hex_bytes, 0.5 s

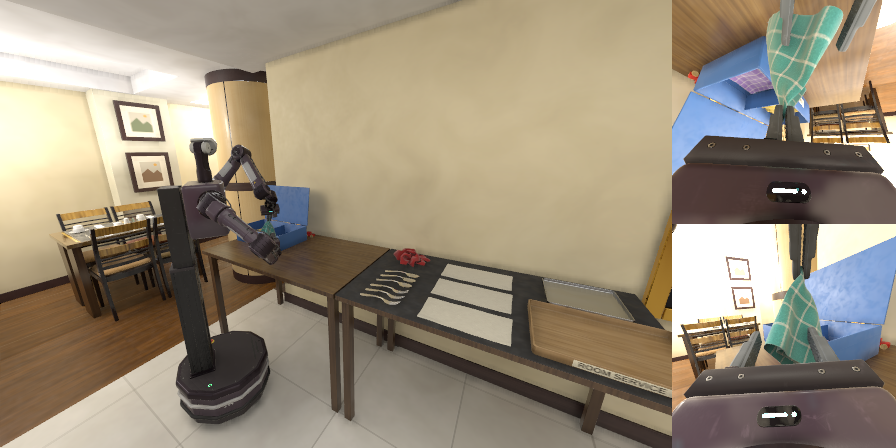R -454 488 1539, -42 -24 88, 90 0 43, 67. L -444 391 1595, -28 77 58, -90 0 -43, 4. Base. Camera 656, -1 26 96, 100 3 0

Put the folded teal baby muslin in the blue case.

8457FA81180689480E6707EB7F97D8800800800F12800800800
